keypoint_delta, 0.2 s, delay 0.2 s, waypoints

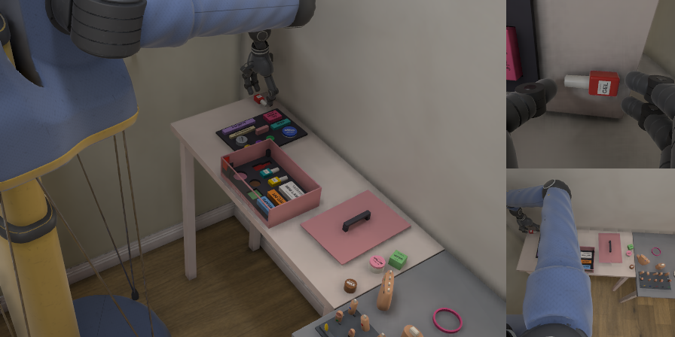R 86 1284 1891, 8 100 6, -60 0 80, 70, tips 0 -47 177, 15 45 178, -15 46 178. Camera 1325, 3 65 76, 100 -4 0

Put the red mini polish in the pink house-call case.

R501516500503500496497500503t500500500i500500500m500500500
